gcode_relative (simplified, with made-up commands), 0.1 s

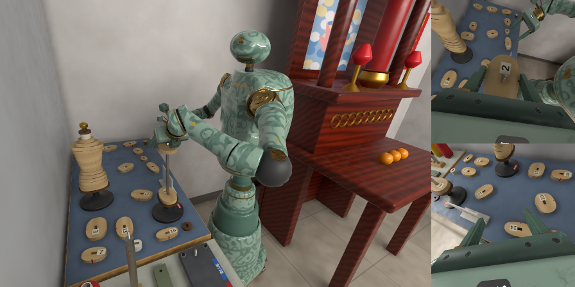R 448 -151 946, 49 58 -65, 76 -65 1, 82. L 404 187 1131, 21 -70 -69, -96 -28 0, 70. Base. Camera 413 944 1485, -23 -88 -42, -97 22 8

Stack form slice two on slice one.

T2 G91 G1 X-0.9 Y0.1 Z-22.3 A0.0 B0.0 C0.0 S66.3
